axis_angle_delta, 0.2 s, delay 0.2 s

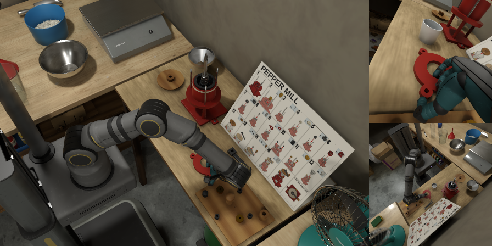R 401 -199 -1, -31 14 -94, 49 87 -3, 31, tips 14 9 91, 13 69 91, 5 37 63. Base. Camera -2 -683 1183, 31 49 -81, 84 -54 0

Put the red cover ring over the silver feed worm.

position: -0.1 0.0 -0.4; rotation: 0.99 -0.01 -0.11 0.4; gripper: 2.4; thumb: -0.1 0.5 -0.1; index: 0.1 -0.5 0.0; middle: 0.0 0.0 0.0
base: 0.0 0.0 0.0
